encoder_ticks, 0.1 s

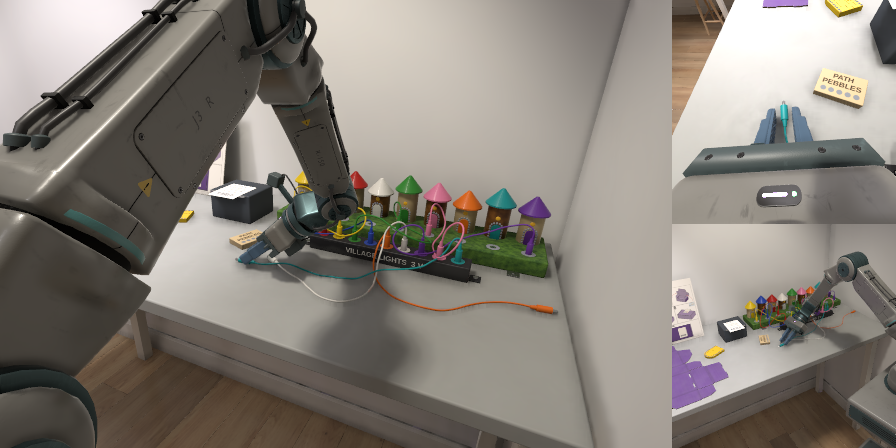R joints 3 51 -4 91 64 64 42, 628 108 874, 4 77 -64, 100 -5 0, 22. Torso joints 510. Base. Camera -2 -196 1228, 90 19 -38, 22 -98 3
2088,2628,2000,3089,2772,2771,2531,22,510,0,0,2048

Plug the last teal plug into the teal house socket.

2085,2641,2004,3083,2774,2766,2526,22,510,0,0,2048
